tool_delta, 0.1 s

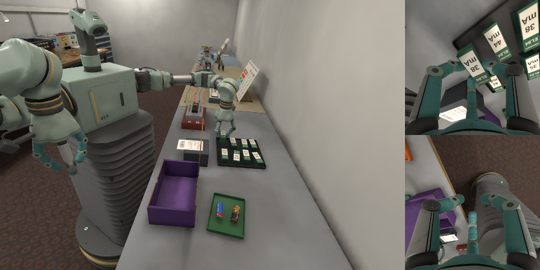R -309 338 365, 0 100 0, -68 0 74, 36, tips 0 -26 146, 22 13 147, -22 13 146. L 134 503 830, -1 100 0, 99 1 -10, 32, tips 0 28 147, 18 -13 145, -18 -13 145. Base. Camera 576, 4 53 85, 100 -7 0

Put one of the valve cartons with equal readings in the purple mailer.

R500500500500500500501t500500500i500500500m500500500 L465467477500500483485t500491497i496505498m504505498 B500500500
